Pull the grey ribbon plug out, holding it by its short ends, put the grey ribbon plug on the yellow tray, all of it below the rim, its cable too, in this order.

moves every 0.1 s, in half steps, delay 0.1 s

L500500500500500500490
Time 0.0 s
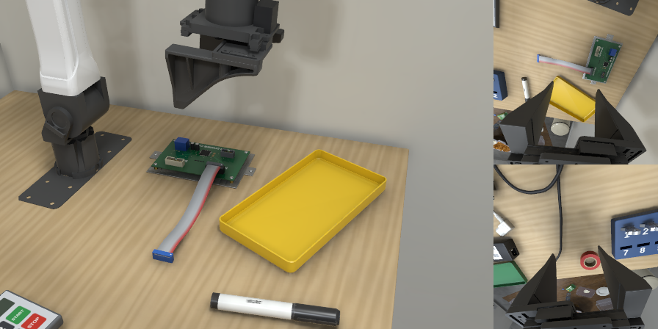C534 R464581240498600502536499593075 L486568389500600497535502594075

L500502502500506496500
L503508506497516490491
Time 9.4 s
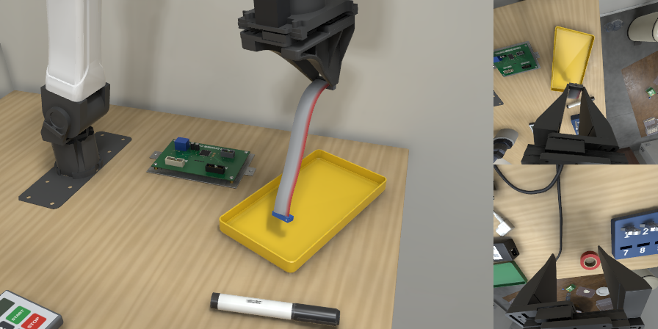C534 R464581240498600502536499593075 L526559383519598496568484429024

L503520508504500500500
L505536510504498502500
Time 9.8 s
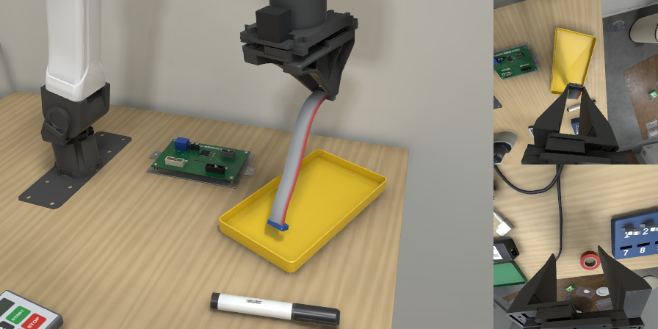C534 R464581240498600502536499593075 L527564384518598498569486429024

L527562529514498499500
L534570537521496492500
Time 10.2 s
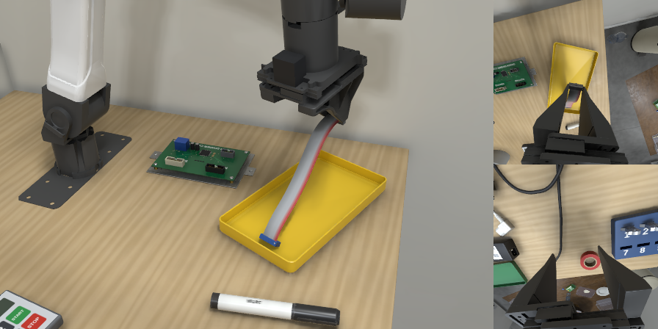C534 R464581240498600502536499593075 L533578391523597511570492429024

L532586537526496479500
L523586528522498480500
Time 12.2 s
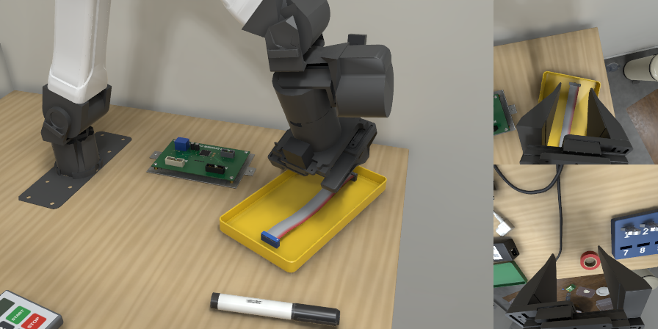C534 R464581240498600502536499593075 L538589397540586531571493429050

L500454500
hold
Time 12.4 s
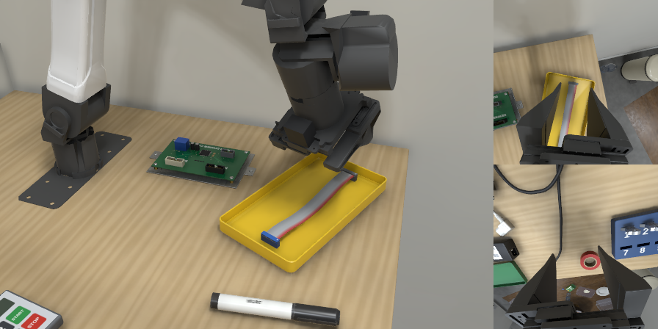C534 R464581240498600502536499593075 L538583397540586531571493430050

hold
hold
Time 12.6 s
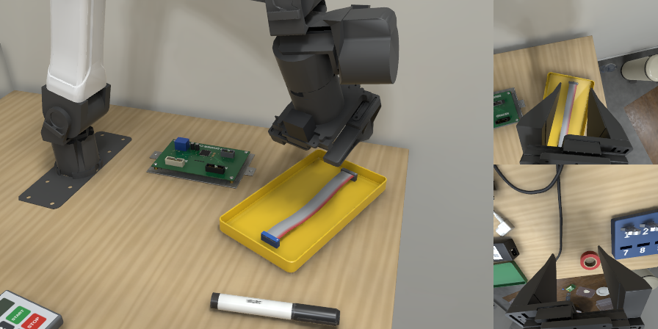C534 R464581240498600502536499593075 L538582397539586531571493429050

hold
hold
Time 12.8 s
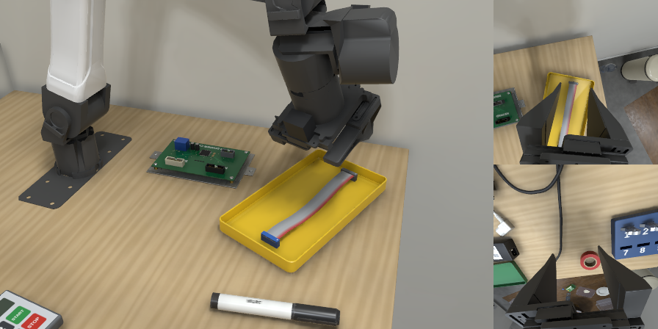C534 R464581240498600502536499593075 L538582397539586531571493429050

hold
hold
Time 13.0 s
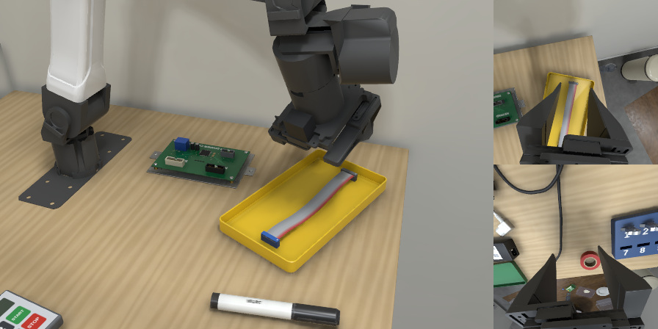C534 R464581240498600502536499593075 L538582397539586531571493429050

hold
hold
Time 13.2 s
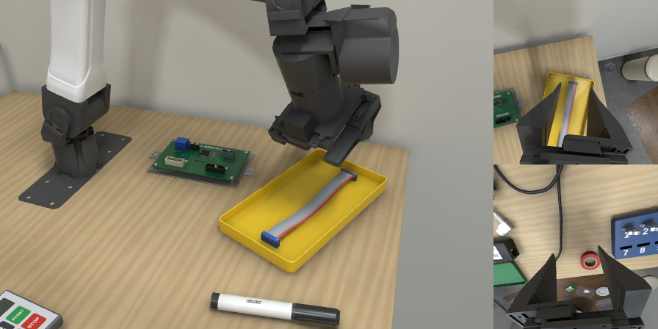C534 R464581240498600502536499593075 L538582397539586531571493429050

done
